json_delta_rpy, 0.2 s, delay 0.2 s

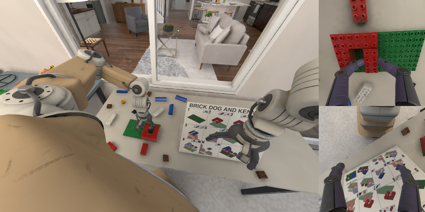R 344 -40 243, 0 0 -100, 0 100 0, 126, tips 0 -74 146, 0 74 147. L 283 350 47, 1 -1 -100, -49 87 -2, 24, tips 0 19 145, 0 -22 146. Base. Head 42 48. Camera 80 55 639, 49 45 -75, 67 -74 0

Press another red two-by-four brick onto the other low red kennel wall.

{"left": {"position": {"x": -0.9, "y": 0.4, "z": -4.2}, "grip": 0.08, "thumb": {"thumb_x": 0.0, "thumb_y": 0.8, "thumb_z": 1.2}}}
